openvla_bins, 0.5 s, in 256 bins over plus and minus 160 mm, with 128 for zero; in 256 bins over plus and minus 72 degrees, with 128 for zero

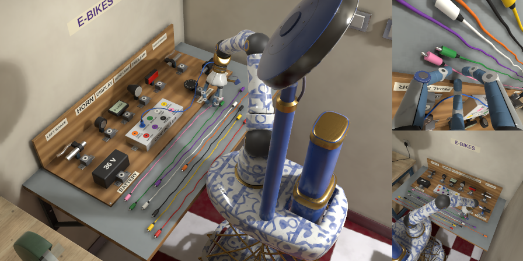R 71 -128 2011, -19 87 46, -50 31 -81, 22, tips 0 -21 147, 15 9 147, -16 9 146. Base. Camera 1387, -1 -69 -72

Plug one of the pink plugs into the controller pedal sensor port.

132 112 118 151 140 118 38 128 130 127 128 128 128 128 128 128 128 128 128
